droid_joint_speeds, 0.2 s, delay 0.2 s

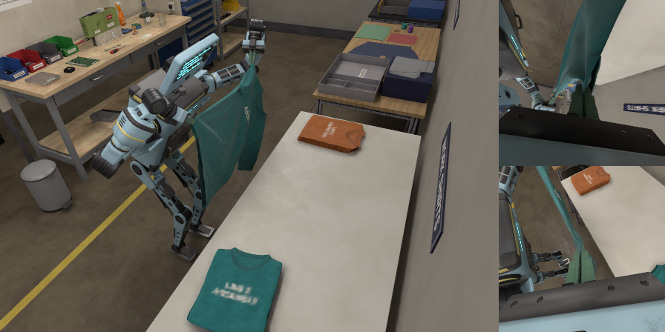R joints 149 68 -71 103 -44 92 -19, 390 -266 1284, 18 65 -73, 97 -26 1, 2. L joints 118 58 -27 100 127 -104 -10, 391 283 1301, 19 -73 -66, 97 26 0, 2. Torso joints 400. Base. Camera 1131 -1197 2013, -36 68 -64, 90 44 -3

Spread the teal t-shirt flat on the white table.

[0.00, 0.00, 0.00, 0.00, 0.00, 0.00, 0.01, 1.00, 0.00, 0.01, 0.01, 0.00, 0.00, 0.00, 0.00, 1.00, 0.000, 0.000, 0.000, 0.00]
